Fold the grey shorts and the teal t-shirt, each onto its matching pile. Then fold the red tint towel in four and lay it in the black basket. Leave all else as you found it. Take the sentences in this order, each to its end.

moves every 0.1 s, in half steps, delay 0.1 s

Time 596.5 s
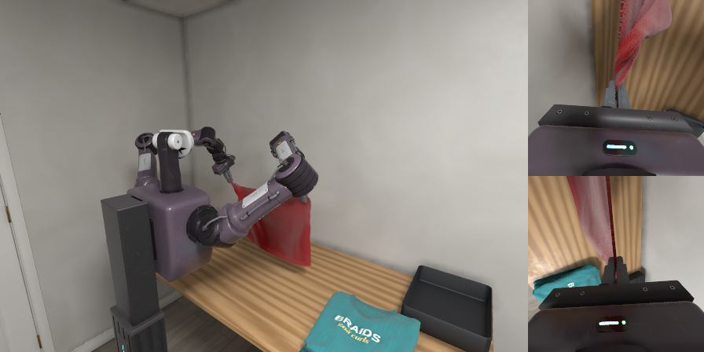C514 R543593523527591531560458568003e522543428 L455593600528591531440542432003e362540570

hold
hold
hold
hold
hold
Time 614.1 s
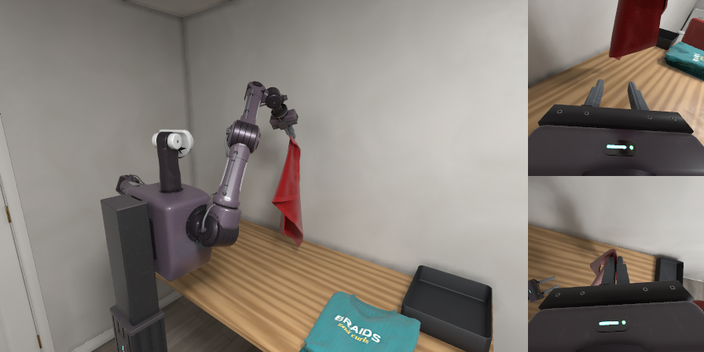C514 R532531559543576548588475461003e484520466 L467639579594534498498500400044e330590573

R497500487508518515500e495500506
R499502488509518513500e496500500
R496502489508518511500e499502497
R496500489510518512500
R496500489510518512500
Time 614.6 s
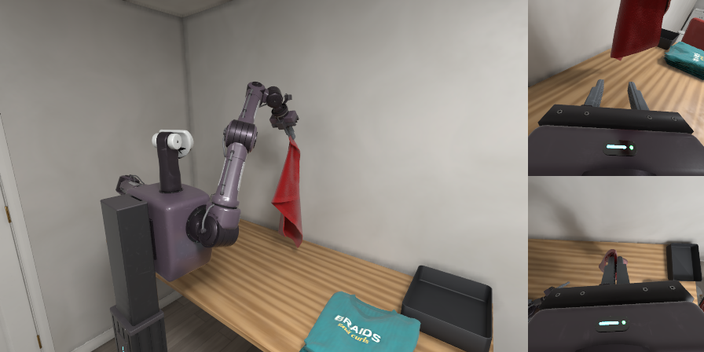C514 R532531557541579546582490444003e482520465 L467639579594535498498500400044e330590573

R497502487510518512500
R497502487511520510500e500498491
R497500487511518510500e499498493
R496500489508518511500e503500499
R497500492507514508500e505500503
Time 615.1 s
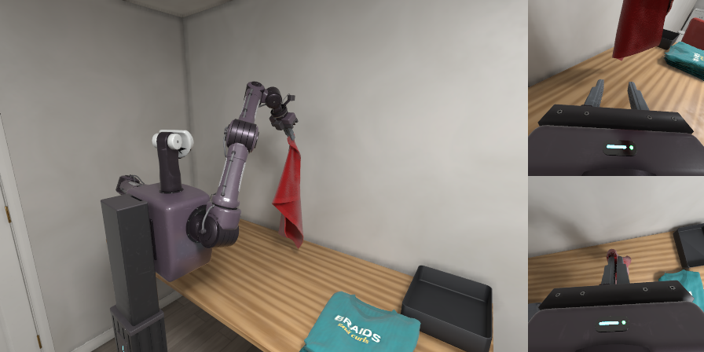C514 R531532555541579546571504430003e483520462 L467639579594534498498500400044e330591573

R499500493506510505500
R499500493
R499500493501502503500
R500498496
hold
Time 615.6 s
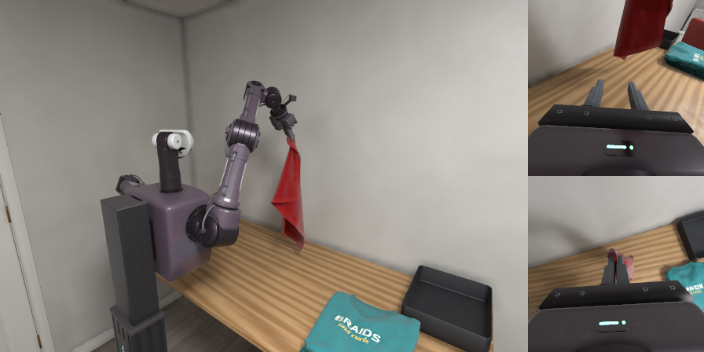C514 R530532554540579546565511425003e484519461 L467639579594534498498500400044e330590573

hold
hold
hold
R502500492
hold
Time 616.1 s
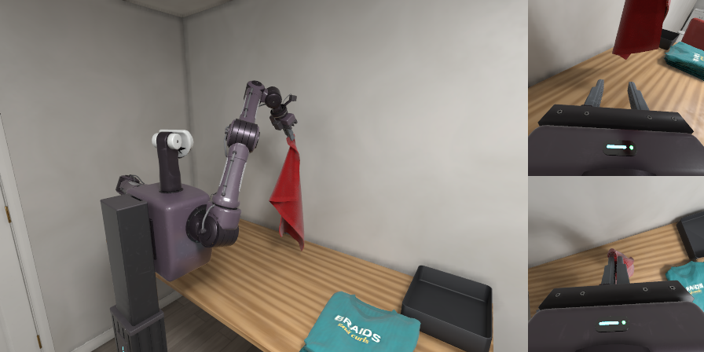C514 R531532554540579546565511425003e484519462 L467639579594534498498500400044e330590573

R501498494
hold
hold
hold
hold
